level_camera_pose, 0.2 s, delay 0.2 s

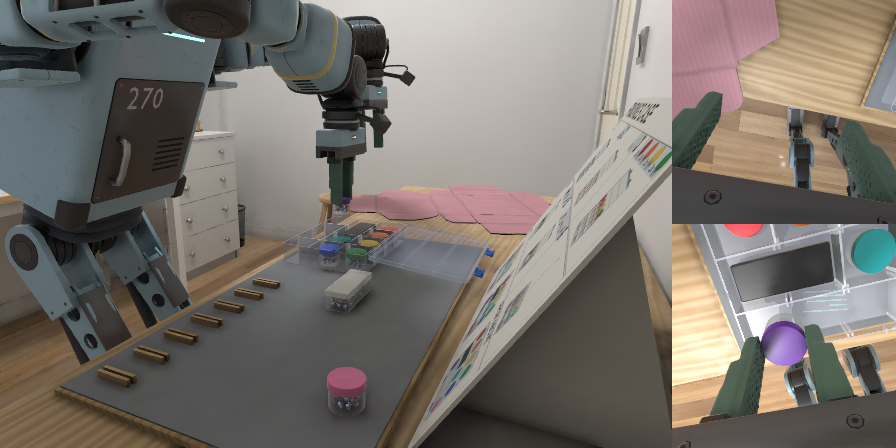R 10 172 838, 0 100 -1, -44 -1 -90, 32. L 74 95 1018, 5 100 -2, -44 0 -90, 90. Base. Camera 265, 0 26 97, 100 0 0
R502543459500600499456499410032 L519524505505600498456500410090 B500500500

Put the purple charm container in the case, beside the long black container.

R503546463501600499456499410023 L519524504
